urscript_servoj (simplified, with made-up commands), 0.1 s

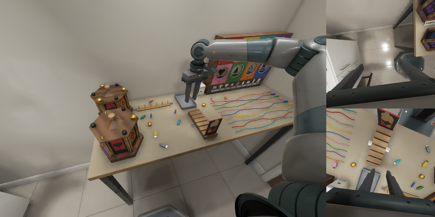R joints 112 51 -109 102 -77 85 37, 596 -318 127, -1 1 -100, -20 98 1, 42. L joints -7 118 19 101 119 -94 18, 458 536 296, 0 0 -100, 0 -100 0, 128. Torso joints 595. Base. Head -16 42. Camera 135 -22 527, 71 -20 -67, -27 -96 0
right: servoj([1.9503, 0.8850, -1.9085, 1.7857, -1.3401, 1.4815, 0.6472])
right: rq_move(172)
left: servoj([-0.1265, 2.0594, 0.3285, 1.7554, 2.0826, -1.6438, 0.3182])
left: rq_move(0)
set_torso([0.595])
set_base([0.000, 0.000, 0.0000])
set_head([-0.2786, 0.7326])

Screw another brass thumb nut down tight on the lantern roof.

right: servoj([1.9086, 0.9437, -1.9042, 1.7152, -1.3847, 1.4837, 0.3099])
set_base([0.000, 0.000, -0.0003])
